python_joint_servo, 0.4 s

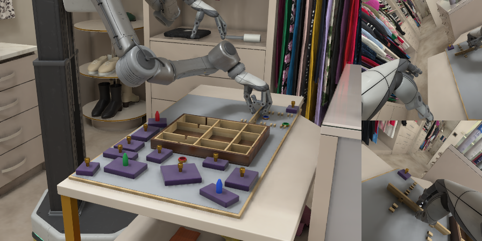R joints 20 29 -46 93 -5 -70 73, 636 -229 40, 8 -3 -100, 95 -31 9, 13, tips 16 36 134, 26 66 136, 6 65 135, -11 43 71. L joints 33 35 -58 141 12 -110 76, 476 106 242, 0 0 -100, -100 0 0, 104, tips 9 10 133, 25 -112 135, 6 -113 135, -11 -113 131. Torso joints 785. Base. Camera 367 -1716 563, 0 94 -35, 100 0 0
right.servo_j([0.357, 0.511, -0.794, 1.625, -0.089, -1.228, 1.271])
right.gripper.move(0.013)
right.move_thumb(0.016, 0.036, 0.134)
right.move_index(0.026, 0.066, 0.136)
right.move_middle(0.006, 0.065, 0.135)
right.move_ring(-0.011, 0.043, 0.071)
left.servo_j([0.575, 0.617, -1.020, 2.453, 0.211, -1.917, 1.335])
left.gripper.move(0.104)
left.move_thumb(0.009, 0.010, 0.133)
left.move_index(0.025, -0.112, 0.135)
left.move_middle(0.006, -0.113, 0.135)
left.move_ring(-0.011, -0.113, 0.131)
torso.move(0.785)
base.move(0.000, 0.000, 0.000)

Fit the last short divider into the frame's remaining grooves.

right.gripper.move(0.000)
right.move_thumb(0.021, 0.060, 0.127)
right.move_index(0.023, 0.051, 0.130)
right.move_middle(0.005, 0.052, 0.128)
